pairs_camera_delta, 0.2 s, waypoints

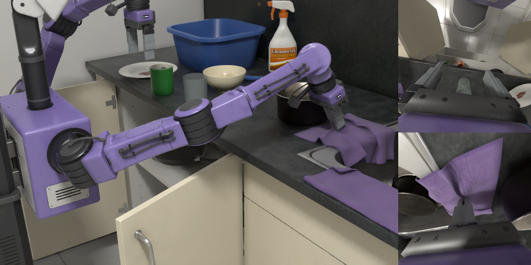R 371 -27 1373, 43 74 53, -45 -33 83, 3. L -167 -232 1481, 4 92 39, -53 -31 79, 94. Camera 941, -4 -92 -39

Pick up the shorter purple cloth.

R: position x=-1 y=-30 z=-13 rotation rx=+0.0 ry=+0.1 rz=-0.1 grip=-3 | L: position x=-1 y=-30 z=-13 rotation rx=+0.0 ry=+0.0 rz=-0.1
